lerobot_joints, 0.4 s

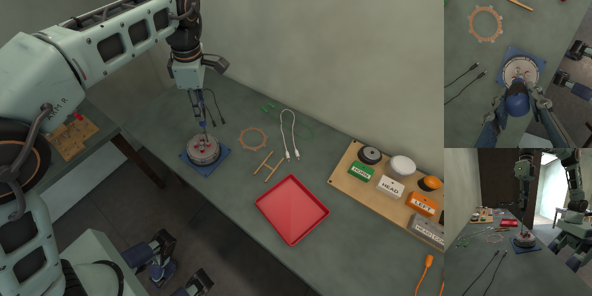R joints 0 27 16 72 -6 83 66, 555 99 250, -2 2 -100, -78 -62 0, 31. Torso joints 301. Base. Camera 316 -253 689, 35 41 -84, 66 -75 -9
{"j1.pos": 0.4, "j2.pos": 26.5, "j3.pos": 15.9, "j4.pos": 72.1, "j5.pos": -5.8, "j6.pos": 83.1, "j7.pos": 66.0, "grip.pos": 22, "t1.pos": 300.8, "forward.pos": 0.0, "left.pos": 0.0, "turn_left.pos": 0.0}

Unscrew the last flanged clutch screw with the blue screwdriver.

{"j1.pos": 5.3, "j2.pos": 28.2, "j3.pos": 24.5, "j4.pos": 71.6, "j5.pos": -10.9, "j6.pos": 84.4, "j7.pos": 16.0, "grip.pos": 1, "t1.pos": 300.6, "forward.pos": 0.0, "left.pos": 0.0, "turn_left.pos": 0.0}
